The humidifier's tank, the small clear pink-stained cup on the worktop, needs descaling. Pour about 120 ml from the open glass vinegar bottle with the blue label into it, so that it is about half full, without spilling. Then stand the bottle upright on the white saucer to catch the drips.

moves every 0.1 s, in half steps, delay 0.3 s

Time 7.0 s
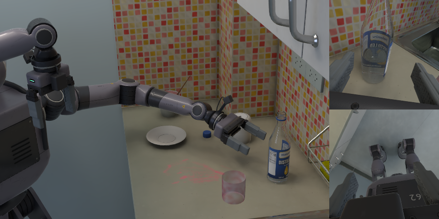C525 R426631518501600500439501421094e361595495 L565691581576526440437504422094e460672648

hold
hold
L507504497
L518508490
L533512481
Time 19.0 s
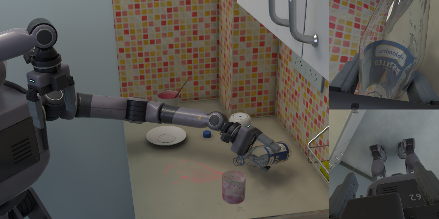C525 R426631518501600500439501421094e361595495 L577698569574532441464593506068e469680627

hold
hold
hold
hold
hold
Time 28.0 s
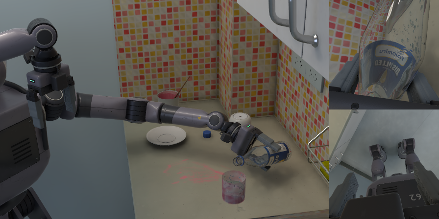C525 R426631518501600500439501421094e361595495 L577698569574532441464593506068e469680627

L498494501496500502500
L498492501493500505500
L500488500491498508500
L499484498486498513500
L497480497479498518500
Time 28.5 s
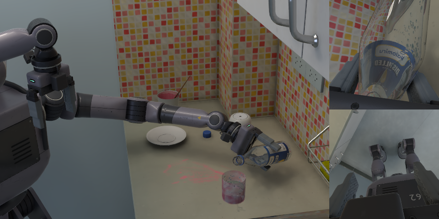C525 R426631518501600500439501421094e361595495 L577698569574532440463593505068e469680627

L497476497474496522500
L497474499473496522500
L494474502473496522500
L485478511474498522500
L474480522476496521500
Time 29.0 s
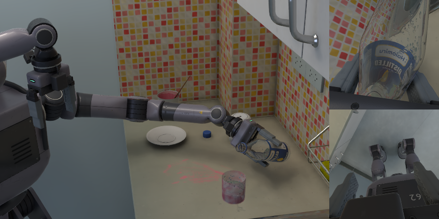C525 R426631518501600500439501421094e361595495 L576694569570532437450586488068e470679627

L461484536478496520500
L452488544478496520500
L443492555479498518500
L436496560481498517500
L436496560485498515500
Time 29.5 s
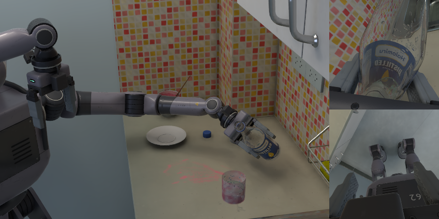C525 R426631518501600500439501421094e361595495 L570689574566531431435569468068e467678634

L438496554487498514500
L447494549488498512500
L455494538489498509500
L461494532491498508500e474422526
L462494533491498508500
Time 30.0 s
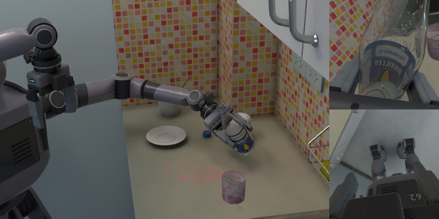C525 R426631518501600500439501421094e361595495 L554688588563530428426553457068e455669655

L452492544489496509500
L438496554486496513500
L434492560485494515500
L434492560485492515500
L432494559487492514500
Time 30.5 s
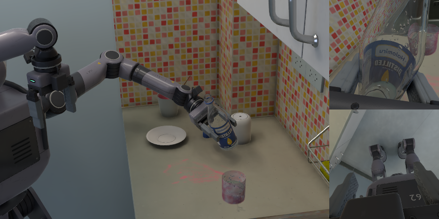C525 R426631518501600500439501421094e361595495 L544688597562529427423543452068e446650663

L432494559486492513500
L433494561486494513500
L434496559487494514500
L434498559487494514500
L434502559487492514500
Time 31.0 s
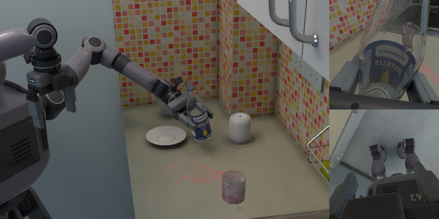C525 R426631518501600500439501421094e361595495 L524687615565527428424524440068e430639669

L435506558488492512500
L438510554489494511500
L446510547491496508500
L457512538492498508500
L470508526496498506500
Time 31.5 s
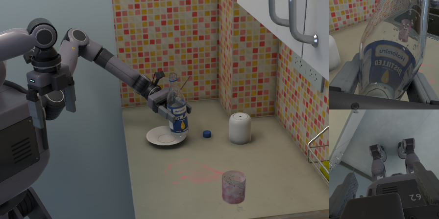C525 R426631518501600500439501421094e361595495 L507688631567526430427508432068e414631672

L481504517497498503500
L490500507
hold
hold
hold
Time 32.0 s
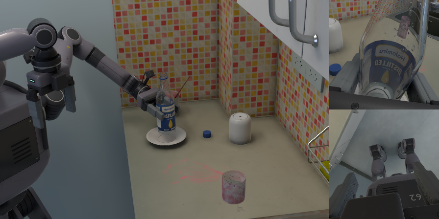C525 R426631518501600500439501421094e361595495 L498690639568526431429500430068e407629672

hold
L500500500
hold
L500500500
hold
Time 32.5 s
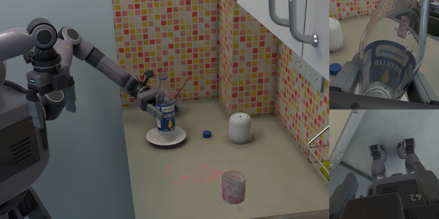C525 R426631518501600500439501421094e361595495 L498690639568526431428500430068e407630672

hold
hold
hold
hold
hold
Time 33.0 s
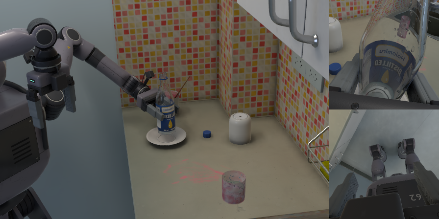C525 R426631518501600500439501421094e361595495 L498691639568526431428500430068e408630672

hold
hold
hold
hold
hold
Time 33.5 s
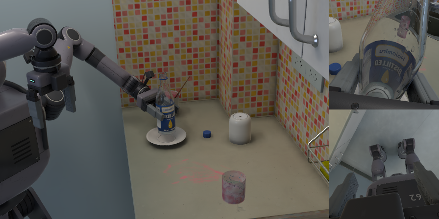C525 R426631518501600500439501421094e361595495 L498691639568526431428500430068e408630672

hold
hold
hold
hold
hold
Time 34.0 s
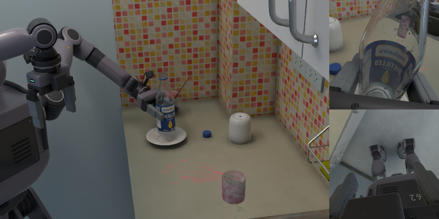C525 R426631518501600500439501421094e361595495 L498691639568526431428500430068e408630672

hold
hold
hold
hold
hold
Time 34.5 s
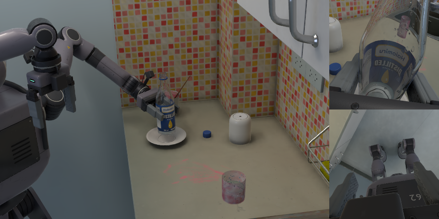C525 R426631518501600500439501421094e361595495 L498691639568526431428500430068e408630672

hold
hold
hold
hold
hold
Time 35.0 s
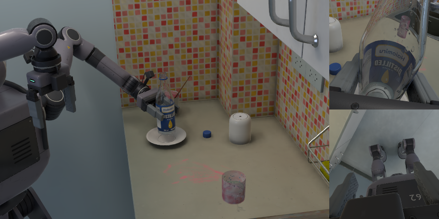C525 R426631518501600500439501421094e361595495 L498691639568526431428500430068e408630672

hold
hold
hold
hold
hold
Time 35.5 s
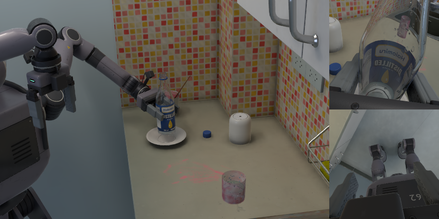C525 R426631518501600500439501421094e361595495 L498691639568526431428500430068e408630672

hold
hold
hold
hold
hold
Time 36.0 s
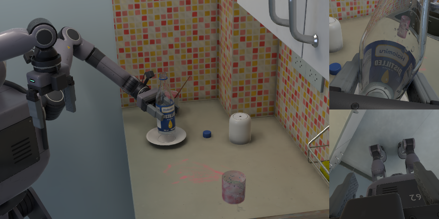C525 R426631518501600500439501421094e361595495 L498691639568526431428500430068e408630672

hold
hold
hold
hold
hold
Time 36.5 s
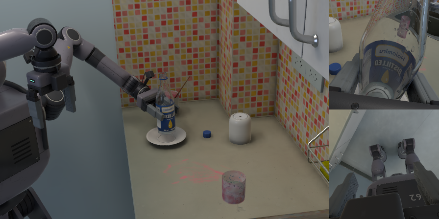C525 R426631518501600500439501421094e361595495 L498691639568526431428500430068e408630672

hold
hold
hold
hold
hold
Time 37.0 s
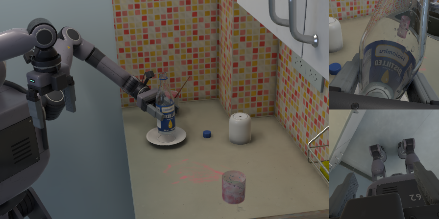C525 R426631518501600500439501421094e361595495 L498691639568526431428500430068e408630672

hold
hold
hold
hold
hold
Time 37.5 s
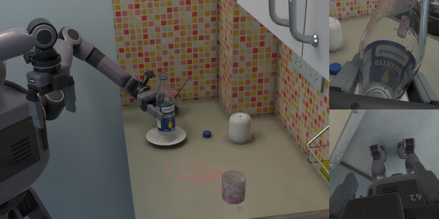C525 R426631518501600500439501421094e361595495 L498691639568526431428500430068e408630672

hold
hold
hold
hold
hold
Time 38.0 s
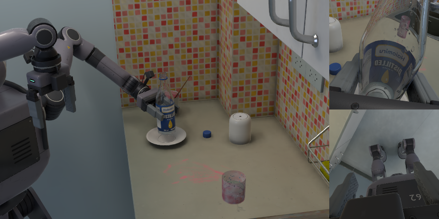C525 R426631518501600500439501421094e361595495 L498691639568526431428500430068e408630672

hold
hold
hold
hold
hold
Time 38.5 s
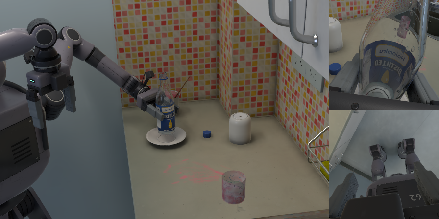C525 R426631518501600500439501421094e361595495 L498691639568526431428500430068e408630672

hold
hold
hold
hold
hold
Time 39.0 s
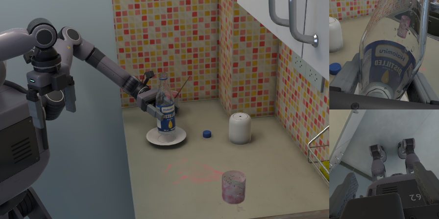C525 R426631518501600500439501421094e361595495 L498691639568526431428500430068e408630672

hold
hold
hold
L499502498
L499506498
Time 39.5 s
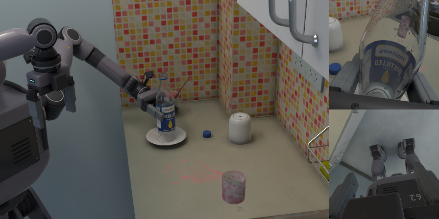C525 R426631518501600500439501421094e361595495 L498691639568526431428500430068e408630672

L499514498
L500520500
L498524501
L497522499
L499516498
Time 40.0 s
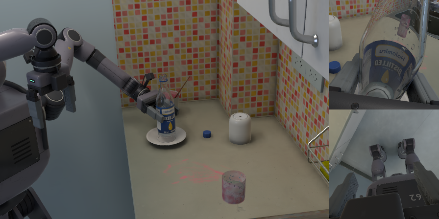C525 R426631518501600500439501421094e361595495 L498693639568526431428500430068e408631672

L500510500
hold
hold
L498504501501500502500
hold
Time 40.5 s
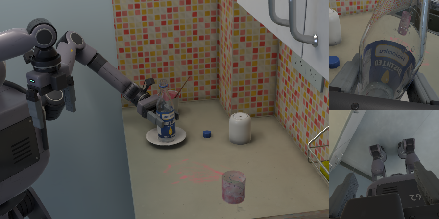C525 R426631518501600500439501421094e361595495 L498698639568525431428500430068e410634673

hold
hold
hold
hold
hold
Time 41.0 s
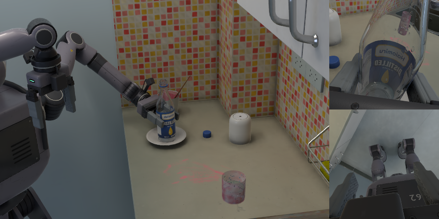C525 R426631518501600500439501421094e361595495 L498698639568525431428500430068e410634673

hold
hold
L498504501501500502526
hold
hold
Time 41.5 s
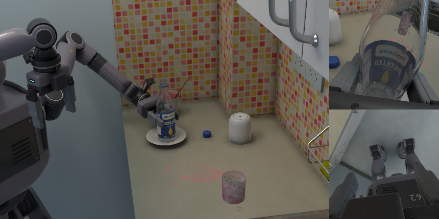C525 R426631518501600500439501421094e361595495 L498698639568525431428500430068e410634673

hold
hold
hold
hold
L494498507
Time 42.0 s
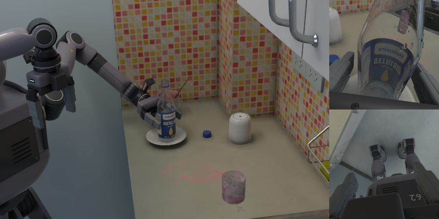C525 R426631518501600500439501421094e361595495 L498698639567526431428500430094e410634673

L485494515
L471488530
L461482541
L450478552e472474490
L444476558
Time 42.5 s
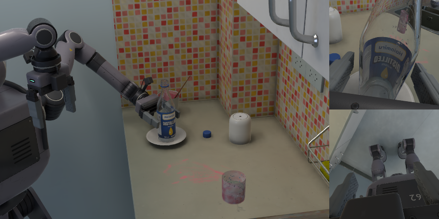C525 R426631518501600500439501421094e361595495 L496697641567526431428500430094e409633673

L447476555
L455480547
L468486533
L479492522
L491496508
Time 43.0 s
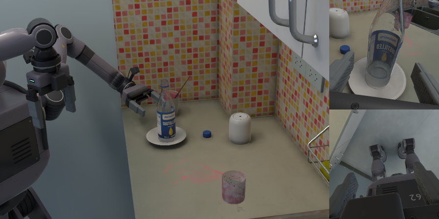C525 R426631518501600500439501421094e361595495 L483691655568526431429500430094e400627671

L497498503
hold
L500500500
hold
hold
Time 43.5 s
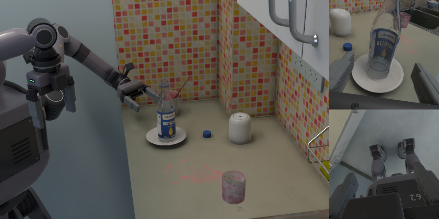C525 R426631518501600500439501421094e361595495 L479689659568526431428500430094e397626670

hold
hold
hold
hold
hold
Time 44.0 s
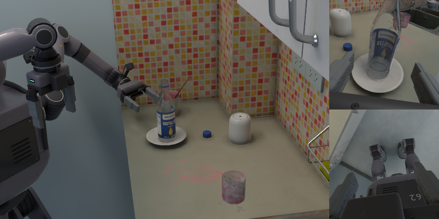C525 R426631518501600500439501421094e361595495 L479689659568526431428500430094e397626670

hold
hold
hold
hold
hold
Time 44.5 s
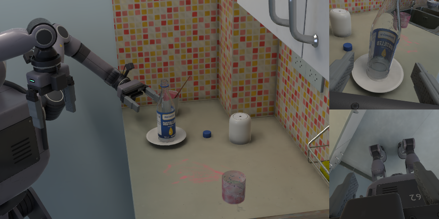C525 R426631518501600500439501421094e361595495 L479689659568526431428500430094e397626670

hold
hold
hold
hold
hold
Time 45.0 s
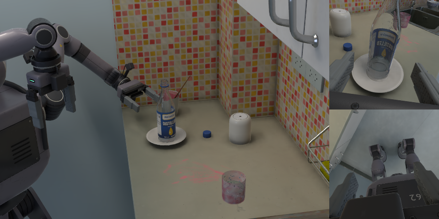C525 R426631518501600500439501421094e361595495 L479689659568526431428500430094e397626670

hold
hold
hold
hold
hold
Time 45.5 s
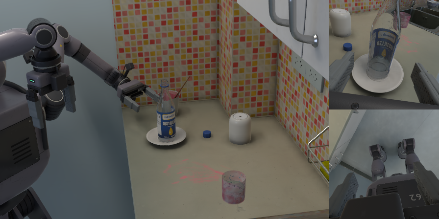C525 R426631518501600500439501421094e361595495 L479689659568526431428500430094e397626670

hold
hold
hold
hold
hold
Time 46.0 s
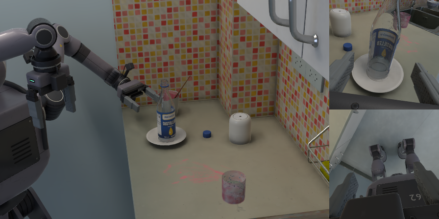C525 R426631518501600500439501421094e361595495 L479689659568526431428500430094e397626670

hold
hold
hold
hold
hold
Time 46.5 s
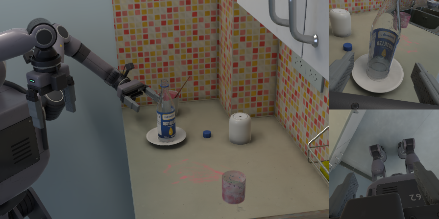C525 R426631518501600500439501421094e361595495 L479689659568526431428500430094e397626670

hold
hold
hold
hold
hold
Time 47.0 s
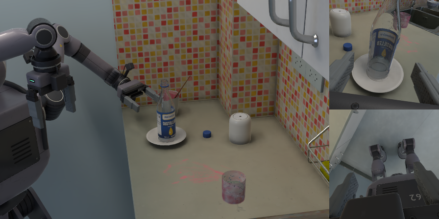C525 R426631518501600500439501421094e361595495 L479689659568526431428500430094e397626670

done
